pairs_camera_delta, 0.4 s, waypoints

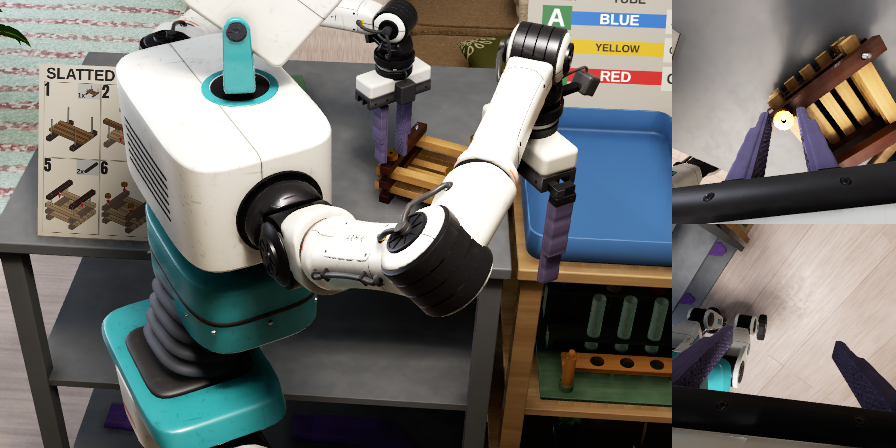R 221 19 1378, 0 80 60, 45 54 -71, 128. L 99 -131 2019, 0 80 60, 84 -33 44, 33. Base. Camera 2033, 0 -80 -60

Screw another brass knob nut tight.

R: position x=+0 y=+0 z=+0 | L: position x=+0 y=-1 z=+0 rotation rx=+0.0 ry=+0.2 rz=+0.2 grip=-33 | base forward=+0 left=+0 turn_left=+0.0
